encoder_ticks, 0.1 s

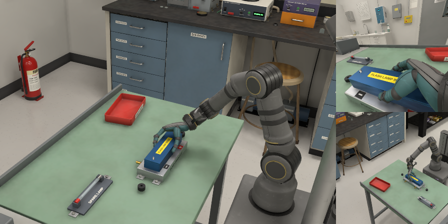R joints 9 17 -22 124 83 62 -69, 456 -10 57, 1 77 -64, 100 -1 0, 56, tips 13 5 105, 18 73 106, 4 73 106. Torso joints 467. Base. Camera 43 1015 842, 32 -80 -50, -92 -40 5
2150,2239,1801,3456,2995,2759,1257,56,13,5,105,18,73,106,4,73,106,467,0,0,2048

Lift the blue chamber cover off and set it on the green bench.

2150,2238,1801,3456,2995,2758,1258,37,15,40,98,17,51,103,3,59,103,467,0,0,2048
